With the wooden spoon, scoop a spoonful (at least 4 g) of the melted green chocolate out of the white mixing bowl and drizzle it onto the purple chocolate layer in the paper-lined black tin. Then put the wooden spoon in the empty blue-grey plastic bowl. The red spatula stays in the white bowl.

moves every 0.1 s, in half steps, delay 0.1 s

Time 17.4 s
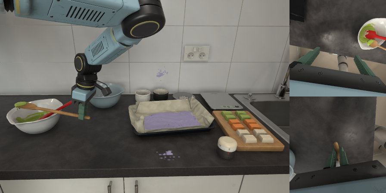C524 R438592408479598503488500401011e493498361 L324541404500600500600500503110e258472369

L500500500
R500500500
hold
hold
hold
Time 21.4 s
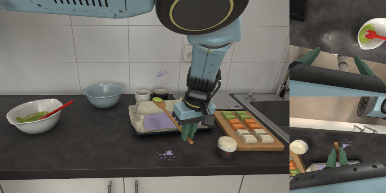C524 R532589372496599512405500468011e510490310 L324541404500600500600500503110e258472369

R523426508454492478500
R519422525453488476500
R514424540454486473500
R519434561461480473500
R527440582467472473500e473498617
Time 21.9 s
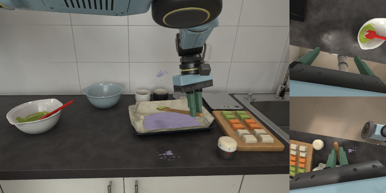C524 R537570378518594472409505459011e509490324 L324541404500600500600500503110e258472369

R528442594469468472500
R521444593472468470500
R523450577475464471500
R528452556480460472500
R523452545481458471500
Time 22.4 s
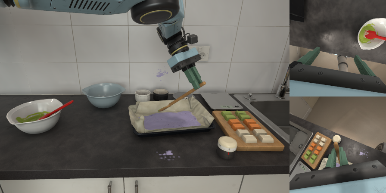C524 R544555400550576459427511432011e499490353 L324541404500600500600500503110e258472369

R519456540484456472500
R508458544486456471500
R502464547488458472500e498486505 Le500502500
R491468571489456474500
R487474583493456477500
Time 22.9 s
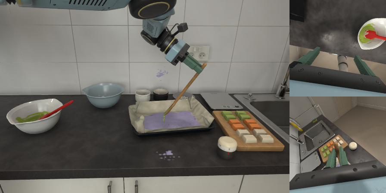C524 R548544412581554476463514408011e497488356 L324541404500600500600500503110e258472369

R482478592493456479500
R476480584495458478500
R474480574495460478500
R481484553497464482500
R498490512500478489500
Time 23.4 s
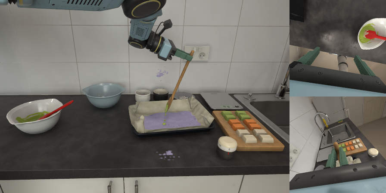C524 R542538434593535507504511401011e492487362 L324541404500600500600500503110e258472369

R510496478500492496500
R518498464
R519500468
R518500492
R515500520
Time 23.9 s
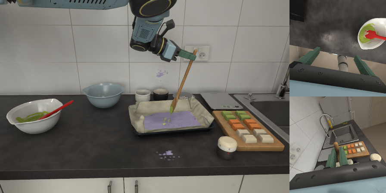C524 R545537429594532513510511401011e497487356 L324541404500600500600500503110e258472369

R510502535
R507502538
R512500523
R518500501
R520500481
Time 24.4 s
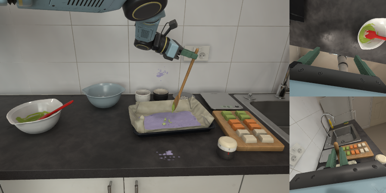C524 R549537436594532513510511401011e493488362 L324541404500600500600500503110e258472369

R520498470
R520498474
R520500485
R515500509
R508500529
